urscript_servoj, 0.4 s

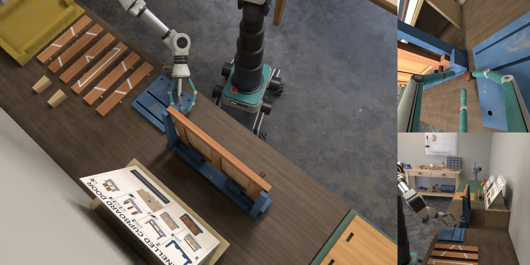R joints 58 62 -121 118 -36 -48 -68, 502 -161 867, 77 28 -57, -54 -20 -82, 48, tips 0 -30 200, 26 15 200, -26 15 199. Torso joints 458. Base. Camera 1041 252 2255, -31 -20 -93, -37 93 -8
servoj([1.0154, 1.0816, -2.1095, 2.0645, -0.6312, -0.8348, -1.1857])
rq_move(185)
set_thumb([0.000, -0.030, 0.200])
set_index([0.026, 0.015, 0.200])
set_middle([-0.026, 0.015, 0.199])
set_torso([0.458])
set_base([0.000, 0.000, 0.0000])

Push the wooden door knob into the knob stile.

servoj([1.0140, 1.0311, -2.0869, 1.9851, -0.6105, -0.8025, -1.1678])
rq_move(186)
set_index([0.026, 0.015, 0.199])
set_middle([-0.026, 0.015, 0.200])
